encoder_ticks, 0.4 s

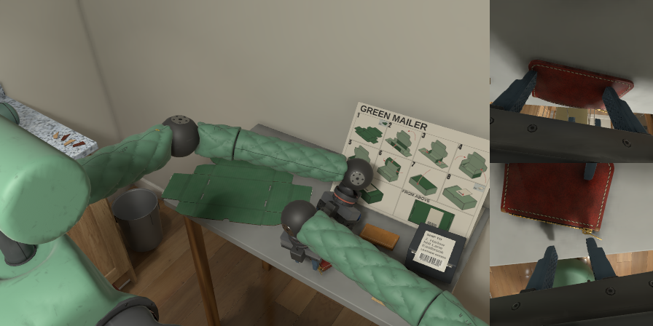R joints 69 49 -86 128 60 -86 73, 618 -141 39, 21 2 -98, 10 -100 0, 41. L joints 80 8 -96 74 106 -101 49, 732 -126 22, -50 16 -85, -31 -95 0, 92. Torso joints 690. Base. Camera -44 -540 1007, 58 52 -63, 62 -78 -7
2835,2602,1073,3500,2733,1070,2881,41,2956,2137,952,2884,3254,902,2605,92,690,0,0,2048

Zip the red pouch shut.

2850,2652,1062,3513,2757,1119,2727,42,2953,2138,949,2885,3251,905,2605,92,689,0,0,2048
